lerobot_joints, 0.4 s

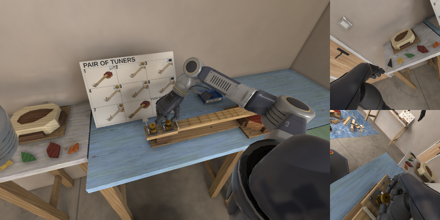R joints 66 79 -81 83 113 -85 -73, 456 -278 899, 1 0 -100, 3 100 0, 13, tips 17 27 106, 17 67 108, 6 44 74, -10 41 66, -21 39 59. L joints -15 105 68 105 -72 -107 -85, 424 389 1068, 0 0 -100, -100 0 0, 96, tips 15 12 123, 21 -106 124, 4 -106 125, -13 -107 122, -28 -104 102. Torso joints 505. Base. Camera 104 -45 1371, 62 -39 -69, -53 -85 0
{"right_j1.pos": 66.2, "right_j2.pos": 79.2, "right_j3.pos": -81.2, "right_j4.pos": 82.6, "right_j5.pos": 113.3, "right_j6.pos": -85.3, "right_j7.pos": -72.6, "right_grip.pos": 14, "right_thumb_x.pos": 17.3, "right_thumb_y.pos": 27.3, "right_thumb_z.pos": 106.4, "right_index_x.pos": 17.5, "right_index_y.pos": 66.9, "right_index_z.pos": 108.1, "right_middle_x.pos": 6.0, "right_middle_y.pos": 43.6, "right_middle_z.pos": 74.1, "right_ring_x.pos": -9.7, "right_ring_y.pos": 40.6, "right_ring_z.pos": 65.9, "right_little_x.pos": -21.1, "right_little_y.pos": 38.7, "right_little_z.pos": 59.4, "left_j1.pos": -14.5, "left_j2.pos": 105.0, "left_j3.pos": 67.6, "left_j4.pos": 104.7, "left_j5.pos": -72.3, "left_j6.pos": -107.1, "left_j7.pos": -84.6, "left_grip.pos": 100, "left_thumb_x.pos": 15.1, "left_thumb_y.pos": 12.0, "left_thumb_z.pos": 123.1, "left_index_x.pos": 21.1, "left_index_y.pos": -105.7, "left_index_z.pos": 124.2, "left_middle_x.pos": 4.0, "left_middle_y.pos": -106.2, "left_middle_z.pos": 125.3, "left_ring_x.pos": -12.5, "left_ring_y.pos": -106.9, "left_ring_z.pos": 121.6, "left_little_x.pos": -28.1, "left_little_y.pos": -104.4, "left_little_z.pos": 102.2, "t1.pos": 504.7, "forward.pos": 0.0, "left.pos": 0.0, "turn_left.pos": 0.0}

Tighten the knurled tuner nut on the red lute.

{"right_j1.pos": 53.8, "right_j2.pos": 82.4, "right_j3.pos": -82.4, "right_j4.pos": 69.4, "right_j5.pos": 116.5, "right_j6.pos": -103.0, "right_j7.pos": -100.3, "right_grip.pos": 11, "right_thumb_x.pos": 17.6, "right_thumb_y.pos": 27.6, "right_thumb_z.pos": 106.5, "right_index_x.pos": 17.7, "right_index_y.pos": 64.1, "right_index_z.pos": 107.4, "right_middle_x.pos": 5.8, "right_middle_y.pos": 43.2, "right_middle_z.pos": 73.6, "right_ring_x.pos": -9.7, "right_ring_y.pos": 40.6, "right_ring_z.pos": 66.0, "right_little_x.pos": -20.6, "right_little_y.pos": 38.8, "right_little_z.pos": 59.5, "left_j1.pos": -14.5, "left_j2.pos": 105.1, "left_j3.pos": 67.5, "left_j4.pos": 104.8, "left_j5.pos": -72.4, "left_j6.pos": -107.2, "left_j7.pos": -84.7, "left_grip.pos": 100, "left_thumb_x.pos": 15.1, "left_thumb_y.pos": 12.0, "left_thumb_z.pos": 123.1, "left_index_x.pos": 21.1, "left_index_y.pos": -105.7, "left_index_z.pos": 124.2, "left_middle_x.pos": 4.0, "left_middle_y.pos": -106.2, "left_middle_z.pos": 125.3, "left_ring_x.pos": -12.5, "left_ring_y.pos": -106.9, "left_ring_z.pos": 121.6, "left_little_x.pos": -28.1, "left_little_y.pos": -104.4, "left_little_z.pos": 102.2, "t1.pos": 504.2, "forward.pos": 0.0, "left.pos": 0.0, "turn_left.pos": 0.0}
